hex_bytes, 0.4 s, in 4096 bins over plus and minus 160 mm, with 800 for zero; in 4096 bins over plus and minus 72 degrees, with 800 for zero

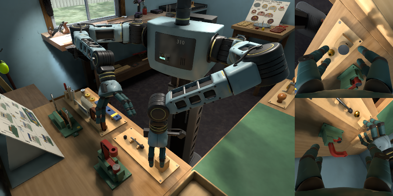R -119 464 544, 22 77 -60, 93 -35 -11, 112, tips 19 -66 131, 19 66 131, -19 66 131, -19 -66 131. L 35 576 460, 1 100 0, -12 0 -99, 67, tips 19 41 131, 19 -43 131, -19 -43 131, -19 43 131. Base. Camera 657, 0 57 82, 100 0 0

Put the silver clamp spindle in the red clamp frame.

800800800800800800000800800800800800800800800800800800800800800800800800800B7F8007488038008A58028008A580280075B802800800800
